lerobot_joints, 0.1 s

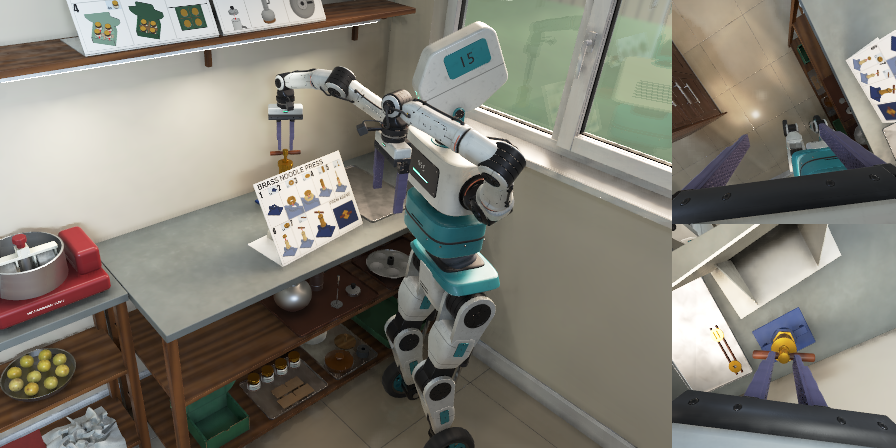R joints 126 21 119 66 -141 -72 -147, 401 -633 249, 0 0 -100, 98 -21 0, 33. L joints 151 38 -111 104 140 -100 61, 333 167 452, 0 0 -100, 0 -100 0, 128. Torso joints 401. Base. Camera 956 1436 1222, -30 -80 -52, -94 33 5
{"right_j1.pos": 126.0, "right_j2.pos": 20.7, "right_j3.pos": 119.3, "right_j4.pos": 66.1, "right_j5.pos": -140.8, "right_j6.pos": -72.4, "right_j7.pos": -147.0, "right_grip.pos": 26, "left_j1.pos": 151.2, "left_j2.pos": 38.0, "left_j3.pos": -110.5, "left_j4.pos": 103.6, "left_j5.pos": 139.6, "left_j6.pos": -99.5, "left_j7.pos": 60.9, "left_grip.pos": 100, "t1.pos": 400.7, "forward.pos": 0.0, "left.pos": 0.0, "turn_left.pos": 0.0}

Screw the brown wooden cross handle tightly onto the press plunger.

{"right_j1.pos": 127.3, "right_j2.pos": 21.4, "right_j3.pos": 121.2, "right_j4.pos": 66.1, "right_j5.pos": -143.5, "right_j6.pos": -71.5, "right_j7.pos": -162.6, "right_grip.pos": 26, "left_j1.pos": 151.2, "left_j2.pos": 38.0, "left_j3.pos": -110.5, "left_j4.pos": 103.5, "left_j5.pos": 139.6, "left_j6.pos": -99.5, "left_j7.pos": 60.9, "left_grip.pos": 100, "t1.pos": 400.7, "forward.pos": -0.1, "left.pos": 0.0, "turn_left.pos": 0.0}
